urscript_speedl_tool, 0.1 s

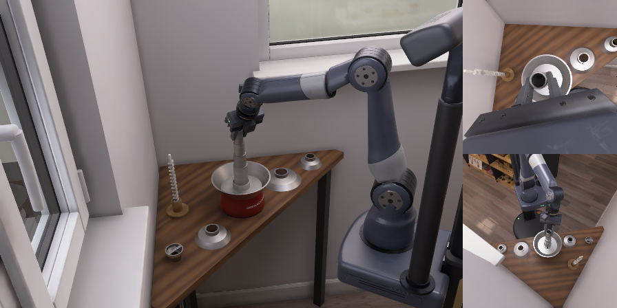R -26 813 1412, -23 87 44, 88 0 47, 29. Camera 1102, -3 53 85, 100 6 0

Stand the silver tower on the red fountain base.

speedl(in_tool([-0.019, 0.002, 0.035, 0.00, 0.00, 0.00]), a=5)
rq_move(254)
